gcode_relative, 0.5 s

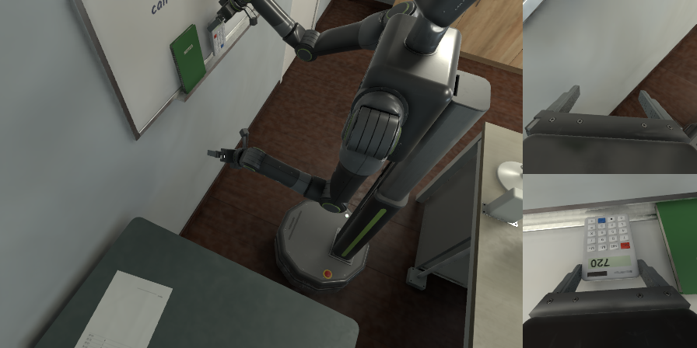R 756 -249 416, 66 0 -75, 0 100 0, 99. L 524 150 159, 73 -28 -63, -63 -63 -45, 110. Camera 153 753 1113, 18 -51 -84, -91 -41 6

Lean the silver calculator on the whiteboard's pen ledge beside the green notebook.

T1 G91 G1 X1.4 Y-0.6 Z-0.6 A0.0 B0.0 C0.0 S89.5
T2 G91 G1 X0.5 Y0.5 Z0.3
